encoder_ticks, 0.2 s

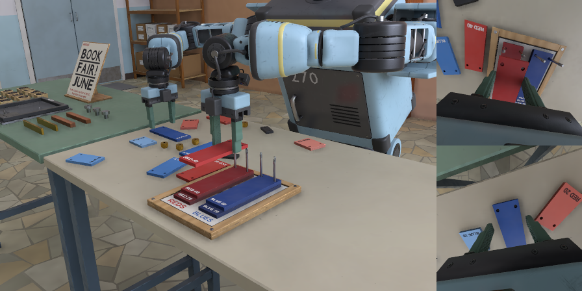R joints 137 94 -121 126 -97 84 129, 337 -449 37, -1 -1 -100, -99 12 1, 69. L joints 119 11 -93 80 95 -88 65, 525 6 108, 0 -1 -100, 8 100 -1, 55. Torso joints 424. Base. Camera 1211 630 434, -68 -65 -33, -68 74 -5
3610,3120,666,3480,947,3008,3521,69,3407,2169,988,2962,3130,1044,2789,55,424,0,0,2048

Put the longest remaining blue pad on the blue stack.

3610,3120,666,3481,947,3009,3521,69,3406,2175,989,2988,3128,1045,2809,40,424,0,0,2048
